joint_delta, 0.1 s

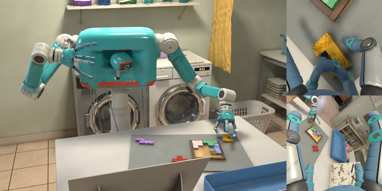R joints 45 32 -6 106 109 -77 52, 427 -92 443, -7 98 -19, 99 8 9, 126, tips 0 -73 123, 72 0 123, 0 72 123, -72 0 123. L joints -15 30 27 102 54 -71 54, 348 534 22, 56 -14 -82, -23 -97 0, 43, tips 0 28 123, 97 0 107, 0 -28 123, 17 0 79. Torso joints 515. Camera 1769 74 765, -94 3 -34, 4 100 -1

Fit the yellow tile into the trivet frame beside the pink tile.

L500500500500500500500480t500487500i500500500m500507501r500500501
